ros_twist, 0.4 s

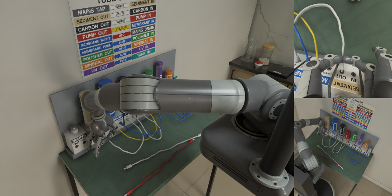R 610 280 940, 9 -17 -98, -12 98 -18, 0, tips 0 -12 159, 30 95 176, 0 8 159, -30 94 176. Base. Camera -139 623 1715, 65 -53 -55, -63 -78 0

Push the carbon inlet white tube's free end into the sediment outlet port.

twist: {linear: {x: 0.006, y: 0.001, z: -0.006}, angular: {x: 0.01, y: 0.00, z: -0.01}}
gripper: {position: 0.000}
thumb: {thumb_x: 0.000, thumb_y: 0.000, thumb_z: 0.000}
index: {index_x: 0.000, index_y: 0.000, index_z: 0.000}
middle: {middle_x: 0.000, middle_y: 0.000, middle_z: 0.000}
ring: {ring_x: 0.000, ring_y: 0.000, ring_z: 0.000}
cmd_vel: {linear: {x: 0.000, y: 0.000}, angular: {z: 0.000}}
